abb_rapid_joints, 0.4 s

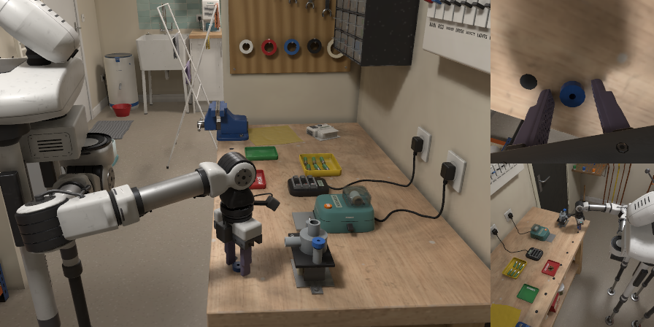R joints 100 101 -79 112 -76 96 -13, 569 -302 17, 0 0 -100, 44 -90 0, 42. Torso joints 521. Base. Camera 424 -1111 597, 18 91 -38, 98 -20 -1
MoveAbsJ [99.7,100.6,-79.1,111.6,-75.9,96.1,-12.6], vmax, fine, tool0;
g_MoveTo 42.3;
Set_torso [521.1];
Set_base [0.0,0.0,0.0];

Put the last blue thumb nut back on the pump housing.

g_MoveTo 0.3;
